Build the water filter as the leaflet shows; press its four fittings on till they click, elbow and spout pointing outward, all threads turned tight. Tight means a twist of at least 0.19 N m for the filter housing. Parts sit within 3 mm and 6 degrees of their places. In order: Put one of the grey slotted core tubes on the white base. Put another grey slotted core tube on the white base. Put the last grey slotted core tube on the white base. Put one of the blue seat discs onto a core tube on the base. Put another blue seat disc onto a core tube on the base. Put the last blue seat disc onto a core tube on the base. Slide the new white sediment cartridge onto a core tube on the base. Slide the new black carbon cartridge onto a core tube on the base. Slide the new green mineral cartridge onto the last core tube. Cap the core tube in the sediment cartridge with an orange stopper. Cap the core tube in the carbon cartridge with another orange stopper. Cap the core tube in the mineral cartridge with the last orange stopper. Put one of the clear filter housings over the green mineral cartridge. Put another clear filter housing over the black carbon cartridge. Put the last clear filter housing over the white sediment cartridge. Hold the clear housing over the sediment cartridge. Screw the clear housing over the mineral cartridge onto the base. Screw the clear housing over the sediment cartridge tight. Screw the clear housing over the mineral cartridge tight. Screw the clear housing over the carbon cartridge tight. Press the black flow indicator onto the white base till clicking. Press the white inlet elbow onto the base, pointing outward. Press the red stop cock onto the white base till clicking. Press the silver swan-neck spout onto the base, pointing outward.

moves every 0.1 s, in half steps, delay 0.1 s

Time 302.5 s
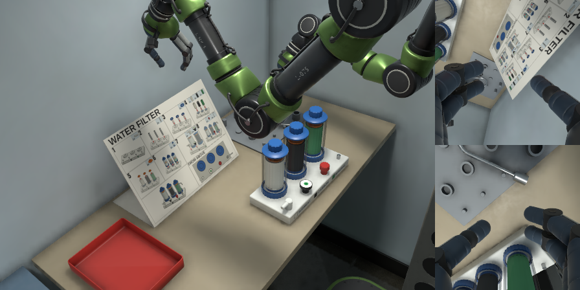C537 R552697586502600501597498524035t500473645i512526647m488526647e624652524 L464628518512598518405506530049t500534646i512467646m488468647e519636464

R479498475 B500488500
R479498473 B500488500
R479500475 B500488500
R479500477 B500489500
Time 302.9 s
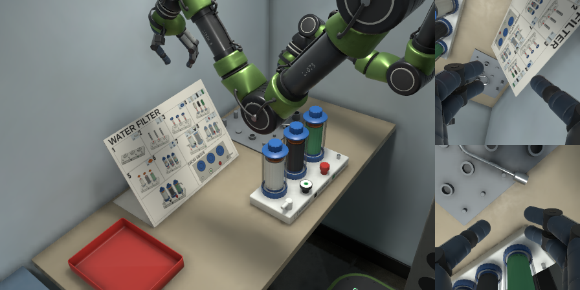C537 R552697585502600501597498524035t500473645i512526647m488526647e627652527 L468629521512598518405506530049t500534646i512467646m488468647e523636468

R481498477 B500489501
R483498480 B500489501
R483498478 B500490500
R484498480 B500491499
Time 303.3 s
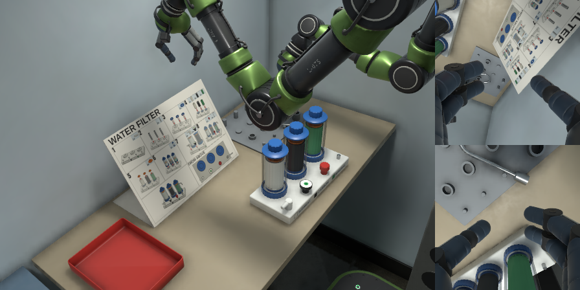C537 R552697585502600501597498524035t500473645i512526647m488526647e630652529 L471628524512598518405506530049t500534646i512467646m488468647e526636471

R486500480 B499491500
R486498482 B500492500
R488498482 B500492500
R488498484 B500493500
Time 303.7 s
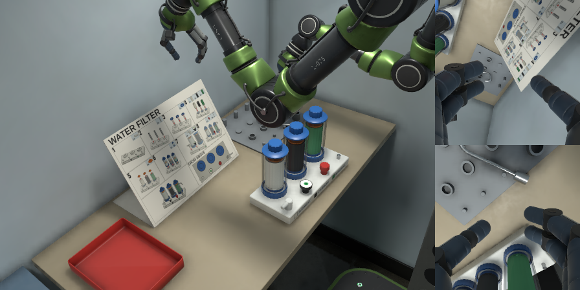C537 R552697585502600501597498524035t500473645i512526647m488526647e632652531 L473628527512598518405506530049t500534646i512467646m488468647e528636474

R488500486 B500493500
R490500487 B500494500
R492498487 B500494500
R491498489 B500495500
